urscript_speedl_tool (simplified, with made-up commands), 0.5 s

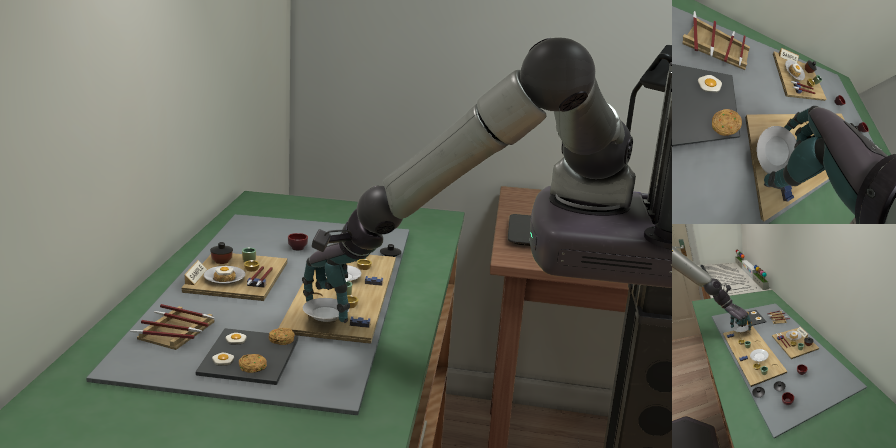R -2 633 1322, 0 100 0, -65 0 76, 54, tips 15 -1 125, 15 91 126, 6 45 64, -10 42 57, -22 41 52. Base. Camera 689, 1 34 94, 100 -3 0

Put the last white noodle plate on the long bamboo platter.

speedl(in_tool([-0.011, 0.021, 0.014, 0.00, 0.01, 0.05]), a=5)
rq_move(154)
set_thumb([0.000, 0.000, 0.000])
set_index([0.000, 0.000, 0.000])
set_middle([0.000, 0.000, 0.000])
set_ring([0.000, 0.000, 0.000])
set_little([0.000, 0.000, 0.000])
set_base([0.000, 0.000, 0.000])
